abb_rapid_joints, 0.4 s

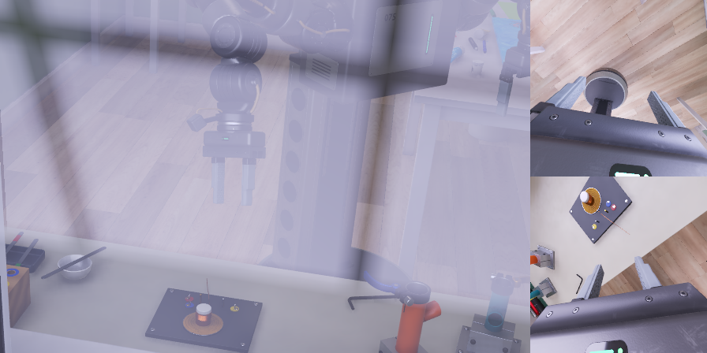R joints 0 118 -21 105 -46 4 4, 417 -676 882, 35 -21 -91, -91 -29 -29, 56. L joints 138 -14 -132 77 -43 57 -172, 526 -43 999, 0 0 -100, 0 -100 0, 110. Torso joints 577. Camera 1580 -1496 1604, -72 55 -43, 58 81 8
T_ROB_R: MoveAbsJ [0.1,118.0,-21.3,105.2,-45.6,3.7,3.7], vmax, fine, tool0;
T_ROB_R: g_MoveTo 55.7;
T_ROB_L: MoveAbsJ [138.2,-14.2,-131.7,76.9,-43.1,56.7,-172.1], vmax, fine, tool0;
T_ROB_L: g_MoveTo 110.0;
Set_torso [577.2];

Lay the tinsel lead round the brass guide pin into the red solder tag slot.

T_ROB_R: MoveAbsJ [0.9,115.0,-31.3,103.1,-32.2,-4.3,-32.2], vmax, fine, tool0;
